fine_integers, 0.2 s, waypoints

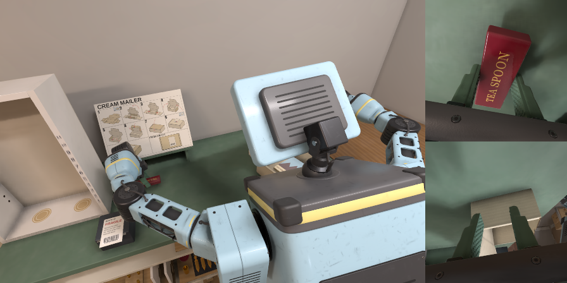R 575 -373 115, -21 58 -79, -94 -34 0, 36. L 582 538 34, 1 -25 -97, 100 7 -1, 41. Base. Camera -194 312 753, 81 -12 -58, -21 -97 -8
57543,-37267,11465,-21784,15339,7494,3641,58214,53779,3363,20065,21652,-2661,4110,0,0,0

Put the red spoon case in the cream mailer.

57512,-37264,11487,-21783,15336,7491,3641,58227,53679,8163,20064,21649,-2662,3338,1,-12,-1
